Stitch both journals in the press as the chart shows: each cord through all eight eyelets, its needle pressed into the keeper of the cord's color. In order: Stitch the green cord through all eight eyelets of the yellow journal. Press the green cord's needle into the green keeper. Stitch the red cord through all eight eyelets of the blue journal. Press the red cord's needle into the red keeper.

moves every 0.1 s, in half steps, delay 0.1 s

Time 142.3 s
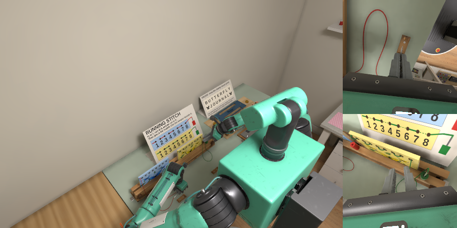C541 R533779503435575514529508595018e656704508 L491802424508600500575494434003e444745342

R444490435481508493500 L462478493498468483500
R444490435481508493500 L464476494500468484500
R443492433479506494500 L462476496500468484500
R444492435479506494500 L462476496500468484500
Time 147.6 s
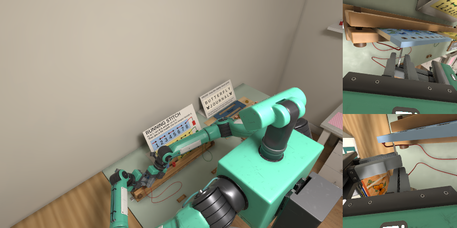C541 R449785426452579462561561550002e561732483 L446785432548579539561439550018e440736320

hold
hold
L496486493
R501496502 L487472488
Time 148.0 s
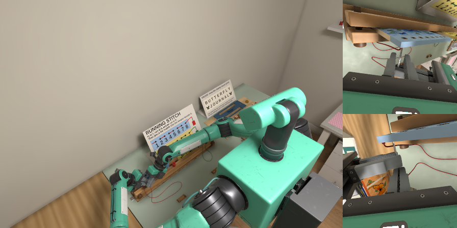C541 R449785426452579462561561550002e561732483 L446785432548579539561438550018e440736320

R500496503 L470452481
R498496507 L457442484
R492496515 L448458516
R484496524 L448486553
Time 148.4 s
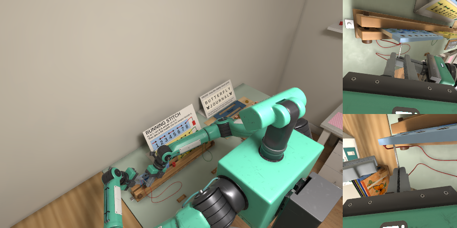C541 R448785427452579462561561550003e561732483 L438775429548579539561439550018e438732317

R478498530 L476518561
R479498528 L505538549
R486498520 L523544530
R492496512 L527536519
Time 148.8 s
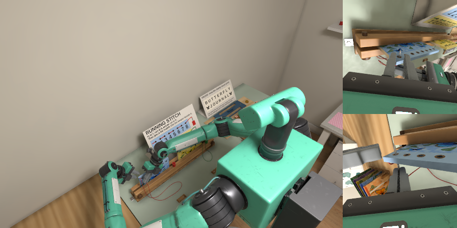C541 R443785434452579462561561550003e559731482 L434780441548579538561438550018e437735330

R495496507 L520524511
R497498505 L512512508
hold
hold
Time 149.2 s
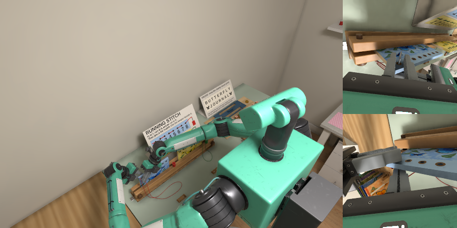C541 R442785435452579462561561550003e558730481 L437785443548579539561438550018e439738333

hold
L503496497500500500482
hold
L503498500
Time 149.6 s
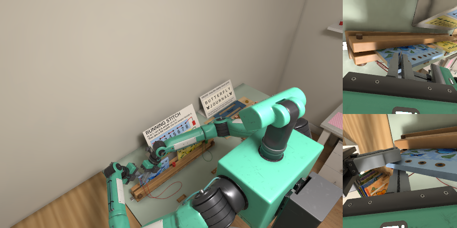C541 R442784435452579462561561550003e558730481 L437785443548579539561438550003e439738333

hold
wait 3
R504496499500500500515
hold
R503498500
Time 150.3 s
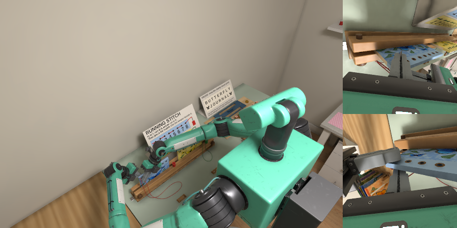C541 R442785435452579462561561550010e558730481 L437785443548579538561438550002e439738333

hold
R507492502 L497498505
R512482508 L487498519
R519470516 L473494536
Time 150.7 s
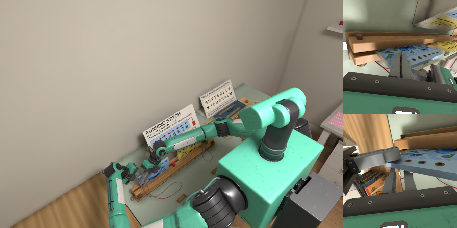C541 R442784435452579462561561550018e558730482 L437785443548579539561438550002e439738334

R525458520 L462488548501500502500
R525456523 L457464548510502505500
R520464523 L459428538520504511500e484476524
R511472522 L460402524527504513500e480470501
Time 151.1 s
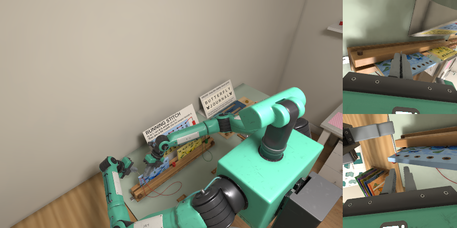C541 R446776440452579463561561550018e562727488 L429782453548578540562437548003e438737344

R504480520 L461394510529504512500
R500488521 L462392496526506512500
R496496522 L464394486523506512500
R493498522 L466396479522504510500
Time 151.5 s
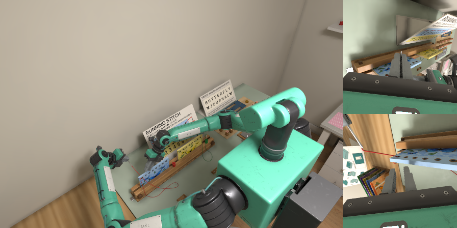C541 R447772445452579462561561550018e564724490 L419760456542573554570436532003e434731341

R491498521 L468396478522504507500
R490500522 L466394476522504507500
R491500521 L466394476522504510500
R493500522498500501500 L468394478522504510500
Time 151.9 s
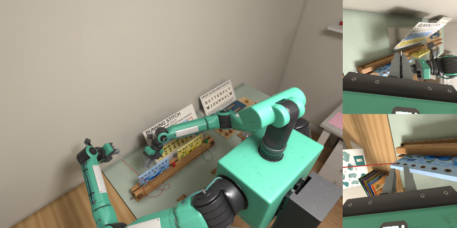C541 R445772450452579462561561550018e562724490 L411738451539565564575436519003e431725336

R491500523 L468394478521504509500e486468493
R490500522500500500500 L469394479522506510500e486468499
R490500522 L472394479522506510500e489472502
R490500522 L477390480523504509500
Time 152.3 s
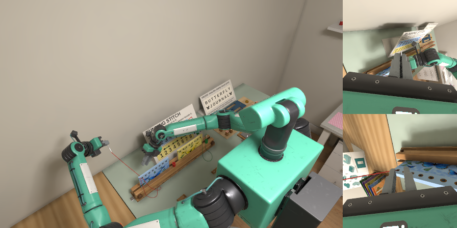C541 R442773455452579462561561550018e561723489 L403714447537557573580440506003e428718333

R491500523500500500500 L482388482523504509500
R493500522 L486388483522504510500
R493500522 L491384487522504510500
R493500517 L498384489522504510500
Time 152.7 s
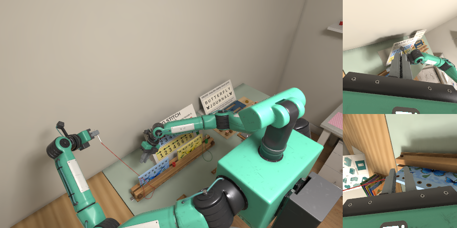C541 R439774460453579461561561550018e559723488 L397691443536546581584446493003e426712334

R495500510 L502386490522506510500
R498500504 L506384492525506510500e490464525
R501500502 L513384494525504510500
L520384496523504509500
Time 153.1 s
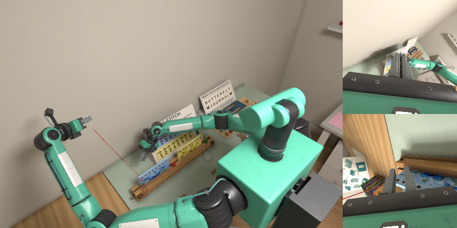C541 R438774463453579461561561550018e557722486 L397666441537534586587454481003e424705338

R503500500 L526384499523504509500
L530386504522504510500
R502500499 L535390504521504509500
L538390504521504509500
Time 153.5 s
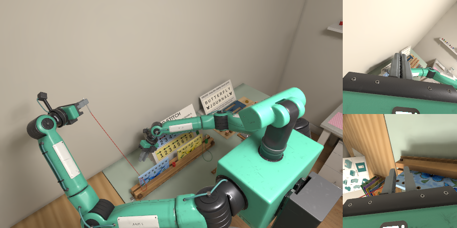C541 R437775463452579461561561550018e557722486 L401641441538522590589465471003e422698345

R503500497 L541390504521504509500
L541390504521504509500e500454537
R503498497 L542390506522504510500
R502498499 L541392504522504510500
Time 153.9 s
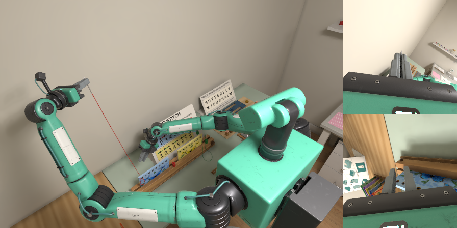C541 R437775463452579461561561550018e557723486 L409617442540510591590476464003e422688353

R502500499 L539396506521504509500
L535408504518502506500
L525436502512502505500
L516464500508502503500
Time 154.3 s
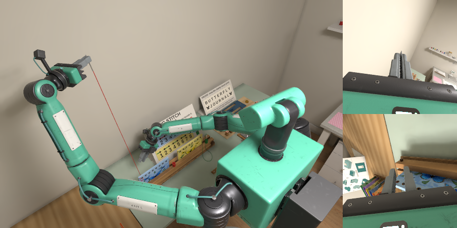C541 R437775462452579461561561550018e557723485 L416595443542499591590487458003e423677362

hold
R502498499
hold
L506498500
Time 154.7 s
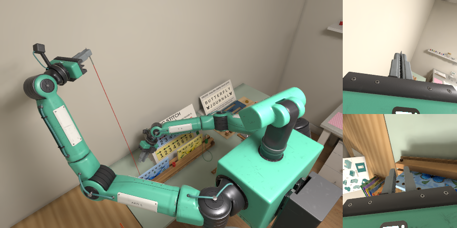C541 R437776462452579462561561550018e556723485 L417590443543496590590490457003e424675363

hold
hold
R504498499 L508498501
hold
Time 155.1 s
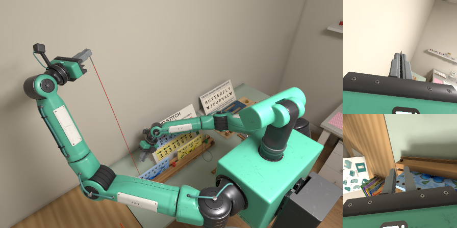C541 R437775462452579461561561550018e556723485 L418590443543496590590490457003e424675363

L507498499
R504496499
hold
hold
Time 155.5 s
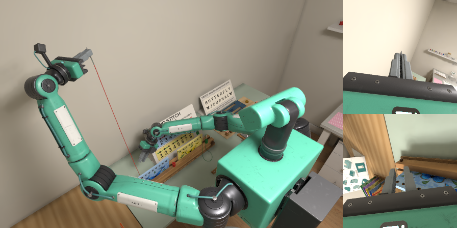C541 R437775462452579461561561550018e557723485 L418590443543496590590490457003e424675363

hold
hold
hold
hold
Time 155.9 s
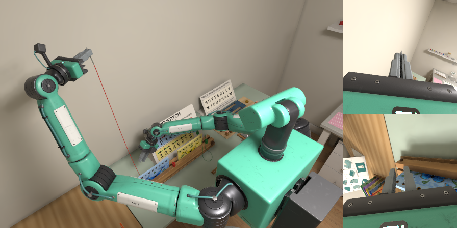C541 R437775462452579462561561550018e557723486 L418590443543496590590490457003e424675363

hold
hold
L507514502501502504500
L510534502502506511500
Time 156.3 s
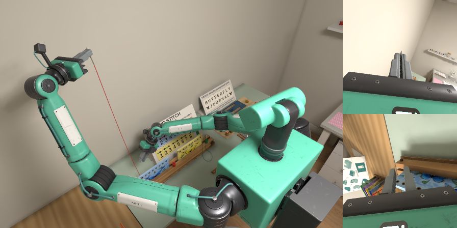C541 R437775462452579462561561550018e557723486 L418590443543496590590490457003e424675363

L512562505503512519500
L514586507505516524500e499556496
L515602508506518529500
L515604508508518530500
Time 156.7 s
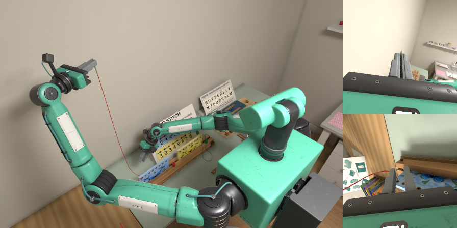C541 R437775462452579461561561550018e557723486 L420604444550500587587503450003e423684363

L518604508508520530500
L518608508506520532500
L516606510506518532500
L515606508506518532500
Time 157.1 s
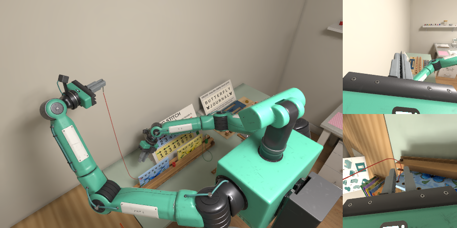C541 R437775462452579462561561550018e557723486 L422628446561508579576525439003e425699362

L514606507506520532500e510542494
L514608507506520532500
L514608504506518532500
L514608504506518532500
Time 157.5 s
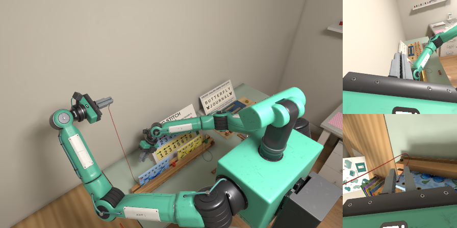C541 R437775462452579462561561550018e557723486 L425652448569519570558545432003e427710361

L512608505506518532500
L511608504505518530500
L511608501505518530500
L511610501506518532500
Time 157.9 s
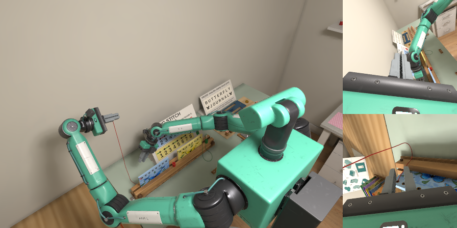C541 R437775462452579461561561550018e557723486 L427676449572531562536559428003e430719359

L511608501506518532500
L511606498506518532500e510526484
L510608497506518532500
L509606495506518529500
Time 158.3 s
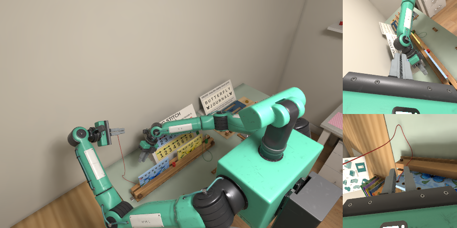C541 R437775462452579461561561550018e557723486 L428701449571545553510569428003e434727355

L509610495506518529500
L508608493506518532500
L506606492506518532500
L508606491506518529500
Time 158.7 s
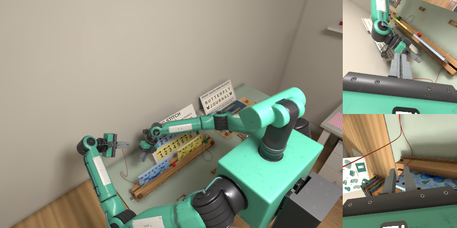C541 R437775462452579461561561550018e557723486 L429726448567558546484572433003e437734350

L508606491506516529500
L506608492508516530500
L505606493508518530500
L508606493505518530500
